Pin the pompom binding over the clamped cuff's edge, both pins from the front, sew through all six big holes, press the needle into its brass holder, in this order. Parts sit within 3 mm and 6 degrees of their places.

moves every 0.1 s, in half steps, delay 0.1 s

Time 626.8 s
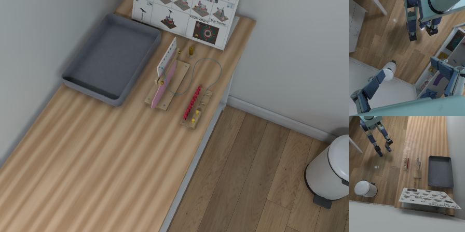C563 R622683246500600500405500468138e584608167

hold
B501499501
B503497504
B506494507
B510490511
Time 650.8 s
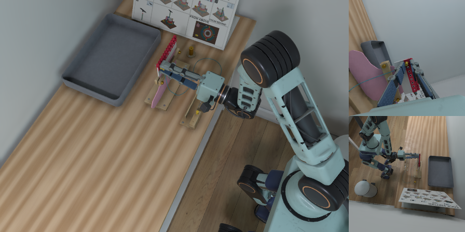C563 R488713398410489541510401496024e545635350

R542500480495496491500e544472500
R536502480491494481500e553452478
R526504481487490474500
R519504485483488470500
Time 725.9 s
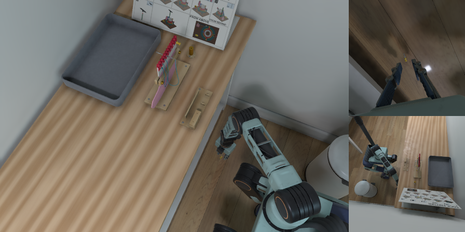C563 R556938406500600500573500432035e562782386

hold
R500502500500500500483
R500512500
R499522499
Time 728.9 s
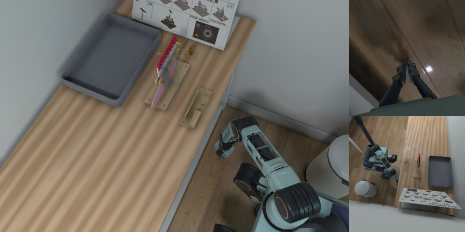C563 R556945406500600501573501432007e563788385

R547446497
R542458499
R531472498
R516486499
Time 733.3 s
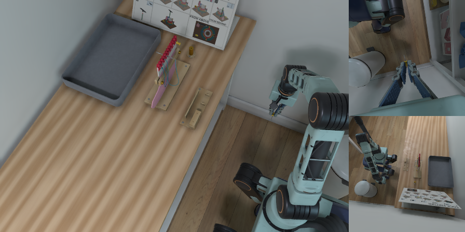C563 R597806408500600499409500541007e592677342

hold
R500496500
R500488500e501486499
R501478501e501474499
R501470501e501466501
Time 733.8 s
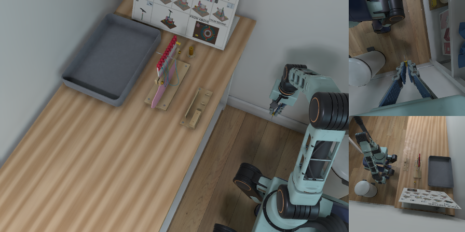C563 R597803408500600500409500541007e592675342

R500462500e499462499
R500452500e499458493
R500450500e500456492
R500458500e500458497
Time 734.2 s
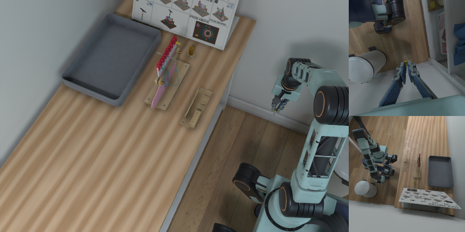C563 R597793408500600500409500541007e592666341

R500462500500500500500e500460500
R500462500e500460500
R500460500e500460500
R500458500e499458499
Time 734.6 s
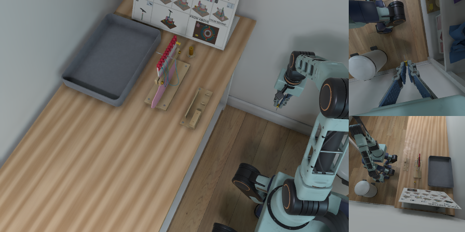C563 R597784408500600500409500541007e592657341

R500460500e500460500
R500462500e501460501
R500462500e500460500
R500460500e500460500
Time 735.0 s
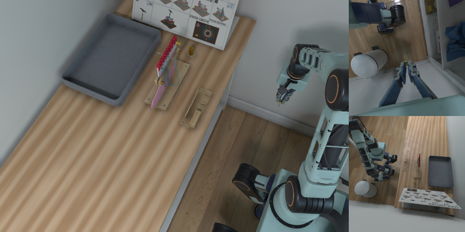C563 R597775408500600500409500541007e592648341

R500458500e499458499
R500462500e500460500
R500460500e500460500
R500462500e500460500
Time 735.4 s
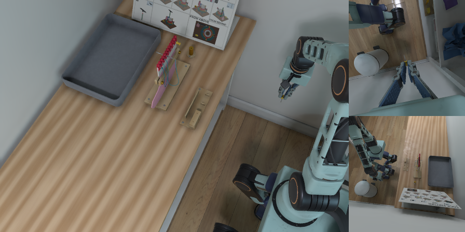C563 R597766408500600500409500541007e592639341

R500460500e500460500
R500462500e500460500
R500460500e500460500
R500460500e500460500
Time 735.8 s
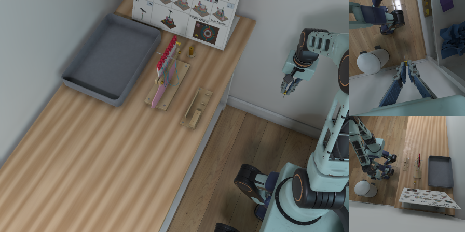C563 R597758408500600500409500541007e592631341

R500460500e500460500
R500462500e500460500
R500460500e500460500
R500464500e500460503
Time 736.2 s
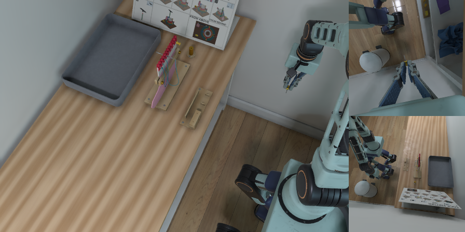C563 R597749408500600500409500541007e592622341

R500470500e501462507
R500482500e501472507
R500490500e500486503
hold
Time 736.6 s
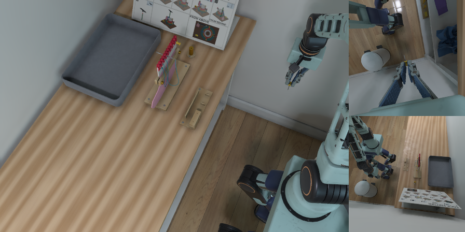C563 R597745408500600500409500541007e592616342

hold
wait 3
R496498501500502500500
R491498503500506500500
R489498502500510500500
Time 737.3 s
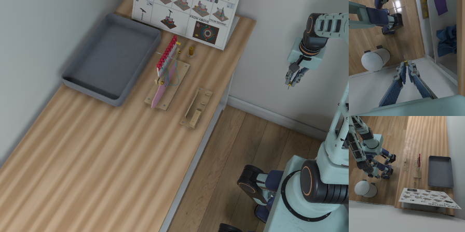C563 R596744408500600500409500543007e592616342

R483498502500514500500
R476496503500518500500e477500499
R469496505500522500500e472500499
R464494506500524500500e472500499
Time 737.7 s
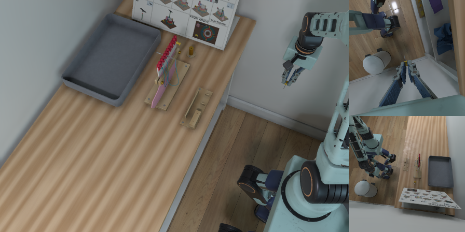C563 R592744409500600500415500553007e588616342

R462494506500526500500e470500498
R456492506500530500500e468500498
R452490504500532500500e465502495
R448488503500534500500e462502492
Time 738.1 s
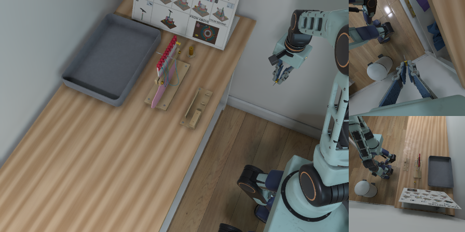C563 R583742410500600500428501570007e581616342

R442486502500536500500e459502489
R439484502500536500500e458502490
R435482501501536501500e457502486
R431478499501536501500e455504482
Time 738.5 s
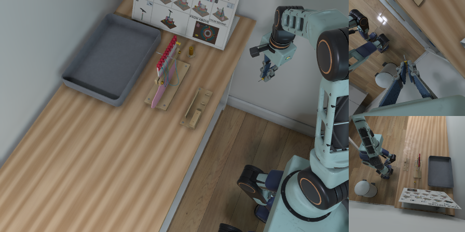C563 R570739410501600500450501586007e571617339

R425476496499538501500e454506480
R424474495499538501500e454506480
R422472493500536500500e454504475
R420470488500536500500e454506472
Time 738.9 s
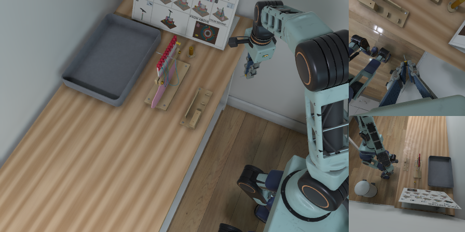C563 R551732409500600500480500598007e561618334

R421468483500534500500e457506469
R419466480500534500500e457508466
R417464476499532501500e457510466
R420464473499530501500e459510465
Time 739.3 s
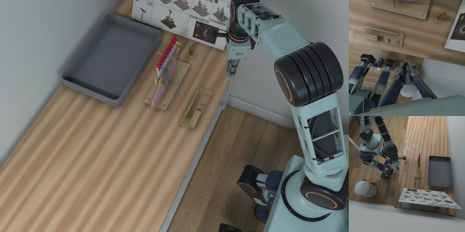C563 R536726406500600500503500600007e552620327

R424464472500528500500e463510463
R427466469500526500500e466510464
R430466467500524500500e469510464
R436466467499522501500e474510467
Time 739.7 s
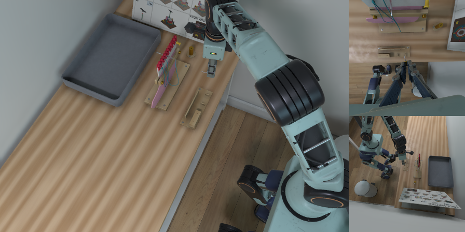C563 R520718399500600500523500597007e544622318

R442468467499520501500e477510470
R451474469500516500500e480508472
R460478472500514500500e484506477
R468482478500510500500e489506483
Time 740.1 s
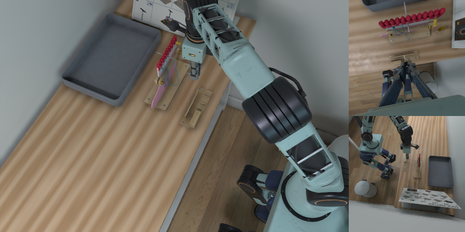C563 R507712392500600500537500593007e540623312

R478488485499506501500e493506490
R488492493499504501500e496502496
hold
hold
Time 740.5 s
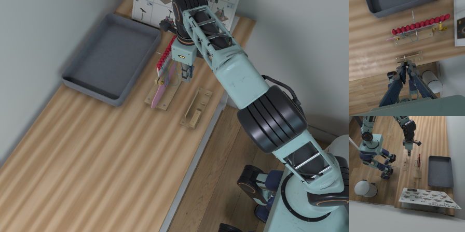C563 R503709390500600500541500591007e539624310

hold
hold
R487500504
R473500512
R461502517
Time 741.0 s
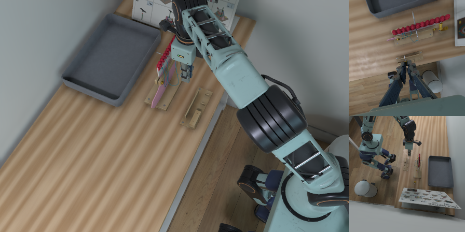C563 R502709390500600500541500591007e537626312

R456500520500502500500
R460500519
R468500516
R481500509
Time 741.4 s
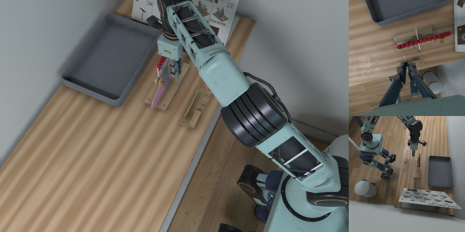C563 R493709394501600499542500591007e531631317

R494500503
hold
hold
R493500504501500499500
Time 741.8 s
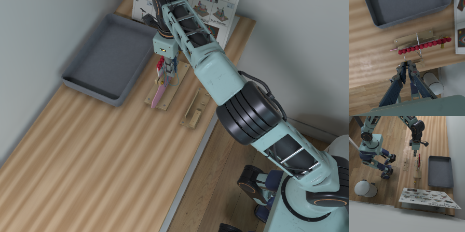C563 R491709395500600500542500591007e531631317

R484500507
R484502507
R487500507
R487500507
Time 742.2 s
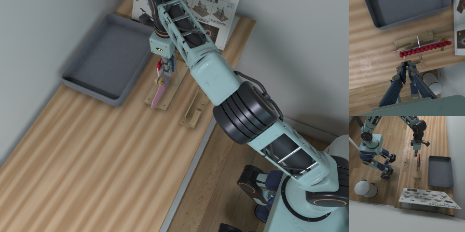C563 R489709396501600500542500591007e529633319

hold
hold
hold
R494502503
R501502499
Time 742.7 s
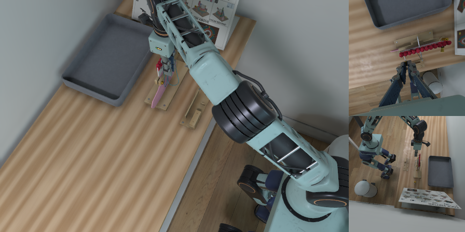C563 R489709396502600499542500591007e529633319

R507502496
R511500495
hold
R504500499
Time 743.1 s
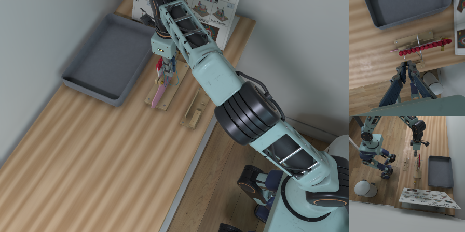C563 R491709395500600500542500591007e530631317

hold
hold
R494498503
R487498507
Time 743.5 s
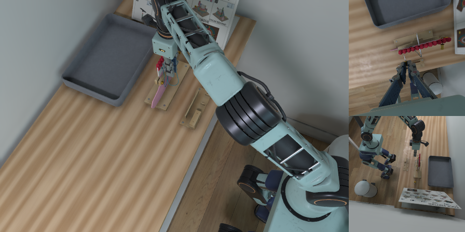C563 R491709395500600500542500591007e530631317

R484498507
R486500505
R493500504
hold
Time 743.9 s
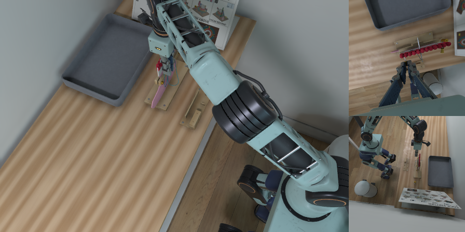C563 R488709396501600500542499591007e529633319

hold
hold
R494500503
R489500505
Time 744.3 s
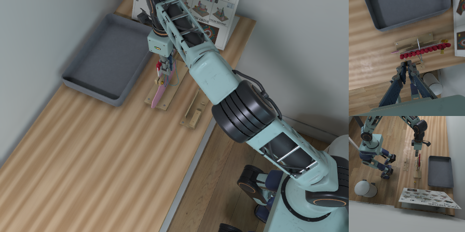C563 R488709397500600500542500591007e529634319

R486502505
R487502507
R493500504
R496500501500498500510
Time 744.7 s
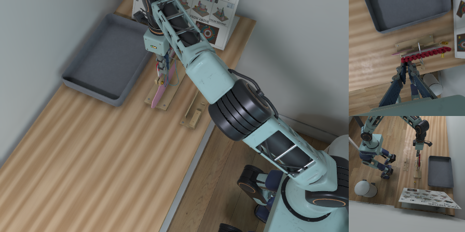C563 R485709398501600500542500591007e527635321

R499500499500498500508
R500500500500500500500
hold
R503498500
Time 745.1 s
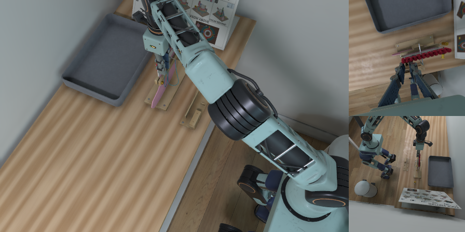C563 R485709398501600500541500591016e527635321

R509492497
R516484493
R524472488
R530468485
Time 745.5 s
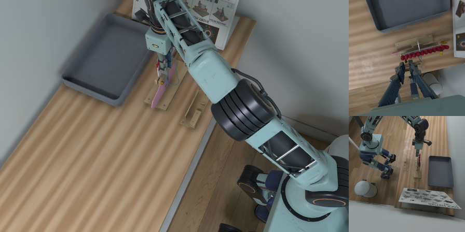C563 R488706396500600500541500591016e530632319

R529468487
R522476491
R513486496
hold
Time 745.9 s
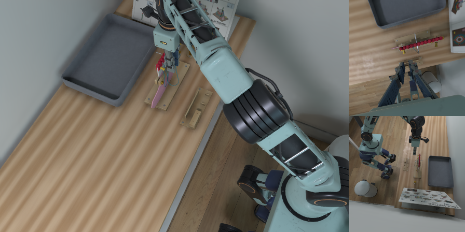C563 R493700394500600500541499591016e534628316

hold
hold
hold
R504508516503500506540
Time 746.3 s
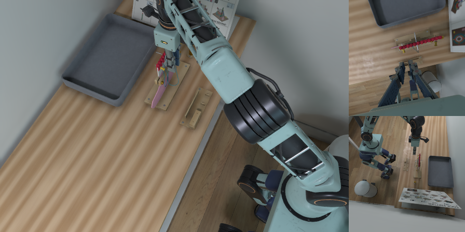C563 R493700394501600500541500591016e534628317

R508516531505500511540
R514520544508500517540
R515522549508500520540
R513520546508500520540
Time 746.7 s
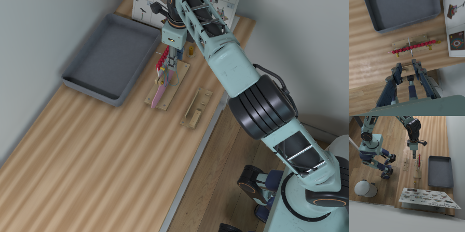C563 R495704403489599505541500591050e537626319

R512516539508500514540e508496509
R506508521505500509537
R501504507
R500514500
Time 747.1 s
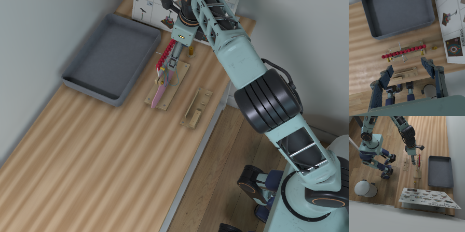C563 R497707408482598508541500591101e538626320

R497530500
R496536501
R497532503
R493516504
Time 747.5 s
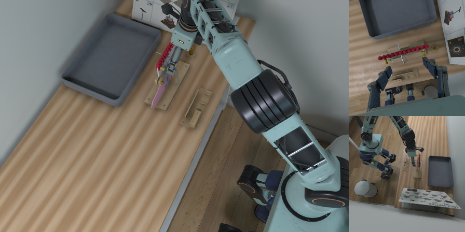C563 R496714408482598508541500591101e536627321

R489498505
R487490504
R487492504
R490494504500500500500
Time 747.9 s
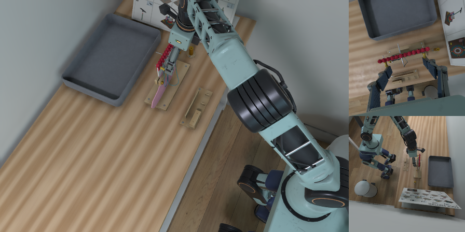C563 R494713409482598508542500591101e535629322

hold
R496500501
hold
R496500501
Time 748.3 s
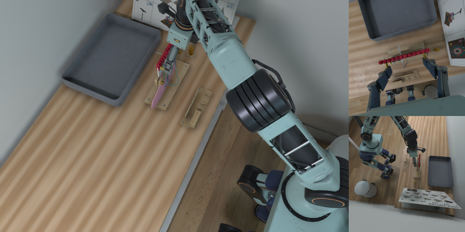C563 R494713409482598508542500591101e535629322

hold
R496496501
R501482499
R506464497
